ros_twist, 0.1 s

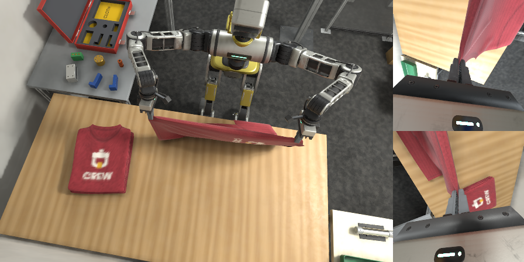R 492 -343 1074, 30 1 -95, 95 1 30, 4. L 484 295 1073, 30 0 -95, -95 -1 -30, 4. Base. Camera 926 -69 2104, -36 -6 -93, -18 98 1

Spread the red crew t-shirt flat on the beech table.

right_twist: {linear: {x: 0.083, y: 0.006, z: -0.087}, angular: {x: -0.02, y: 0.27, z: 0.00}}
right_gripper: {position: 0.002}
left_twist: {linear: {x: 0.088, y: 0.006, z: -0.080}, angular: {x: -0.01, y: 0.13, z: 0.00}}
left_gripper: {position: 0.002}
cmd_vel: {linear: {x: 0.000, y: 0.000}, angular: {z: 0.00}}
